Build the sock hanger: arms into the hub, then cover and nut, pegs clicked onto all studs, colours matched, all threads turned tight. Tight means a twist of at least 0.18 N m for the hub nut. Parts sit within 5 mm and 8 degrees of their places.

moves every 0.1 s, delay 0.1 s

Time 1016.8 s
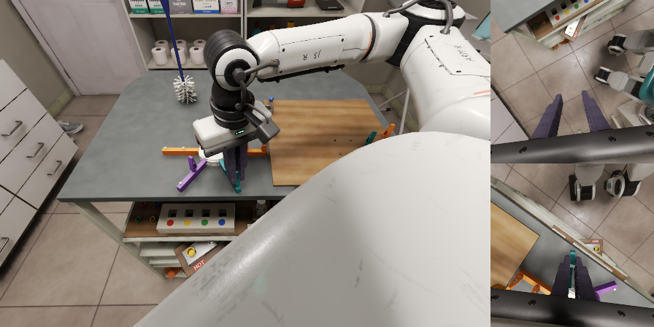C549 R497599325500600501412500452010e569531344 L420569256500600500594500467040e384521193 E458550

R501500500
hold
hold
R500498500
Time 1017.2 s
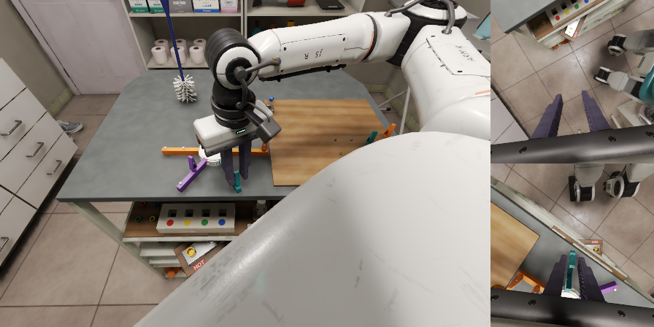C549 R497599324500600500412500452024e570531344 L420569256500600500594500467040e384520192 E458550

R500489500
R502478501500500500503
R511472502500497500500
R523472503500494499500
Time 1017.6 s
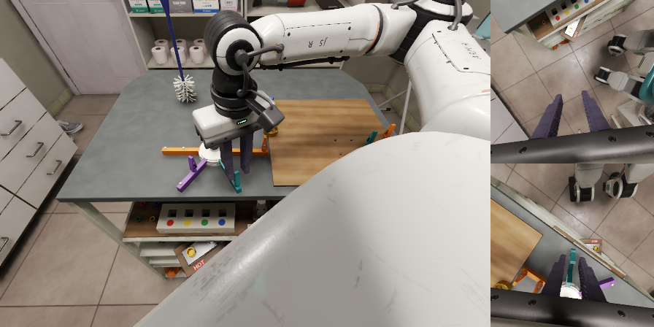C549 R498592324500600500412500452027e571529344 L420569256500600500594500467040e384520192 E458550

R538483505500490499500
R549496507500488500500
R554502507499487500500
R554503507499486499500
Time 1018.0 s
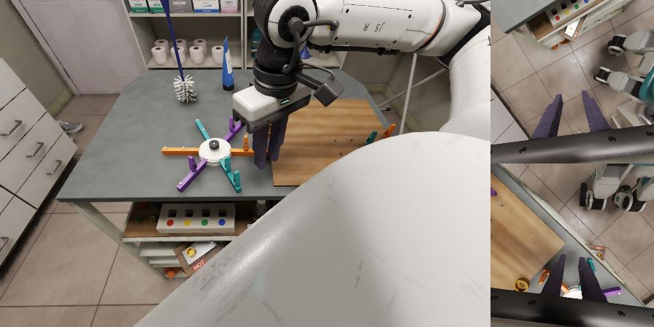C549 R516586327499600500421500439027e587529337 L420569256501600500594500467040e384520192 E458550

R553503508500486499500
R553502508500487499500
R554502508500487499500
R554503508500486499500
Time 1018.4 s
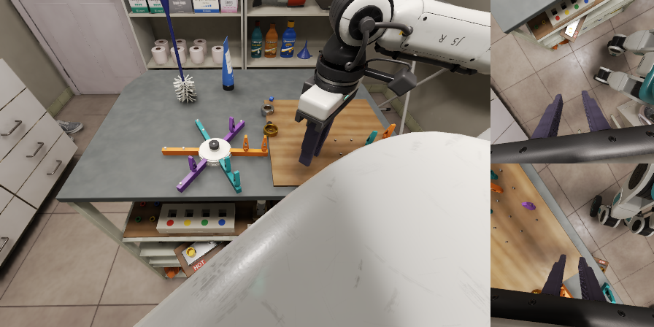C549 R540587330500600500435500424027e610532318 L420569256501600500594500467040e384520192 E458550

R554503508500486500500e528511446
R553503507500486500500e522506448
R551505507501487499500e516498452
R547508507501488499500
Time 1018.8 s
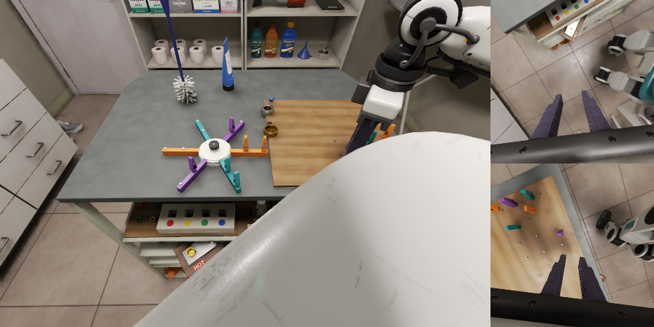C549 R564589333499600500452499412027e623536293 L420569256500600500594500467040e384521192 E458550

R531517505500491499500
R516525502
R505525502
R501521500
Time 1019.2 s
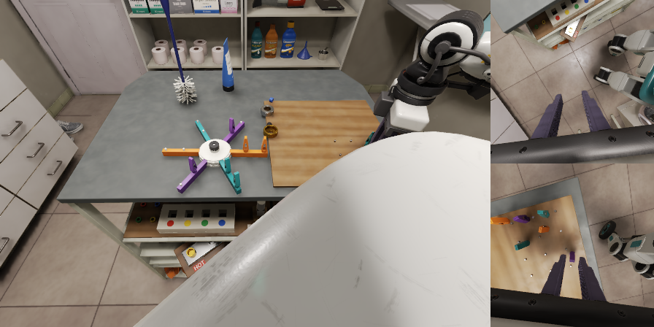C549 R576598335500600499462499408027e627535280 L420570256500600500594500467040e384521192 E458550

R499512499e501503498
hold
hold
R500500500500499500500
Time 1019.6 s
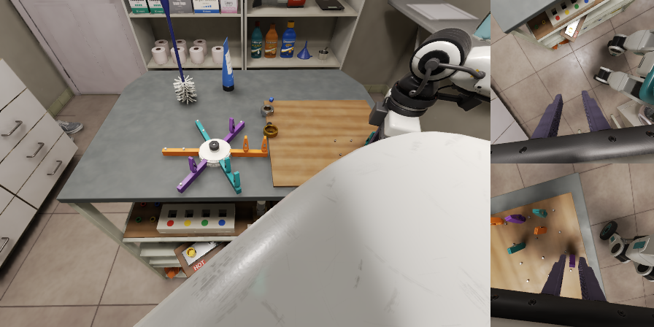C549 R575602335500600500462500408027e627536280 L420570256500600500594500467040e384521192 E458550

hold
R500500500500500500500
R500500500500500500473
hold
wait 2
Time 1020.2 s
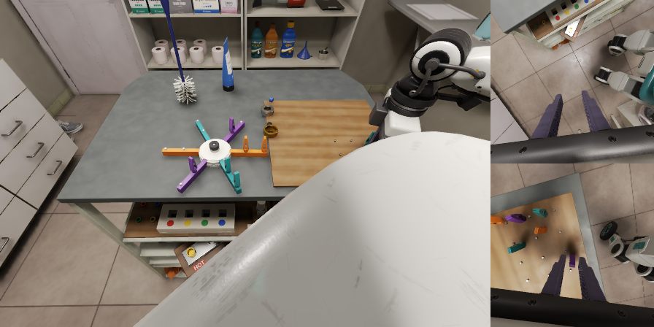C549 R575602335500600500462500407026e627536280 L420570256500600500594500467040e384521192 E458550

hold
hold
R500498500
R500489500500501500500
R497480500500503500500
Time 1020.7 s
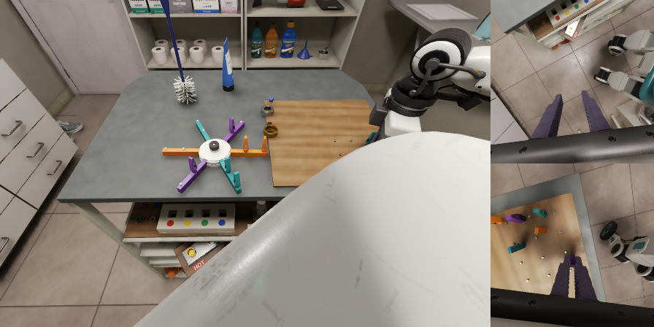C549 R575602335500600500462500407010e627536280 L420570256500600500594500467040e384521192 E458550

R479477499500510500500
R460479496500517500500
R450485495500521500500e486498547
R447491495499523500500e481499554
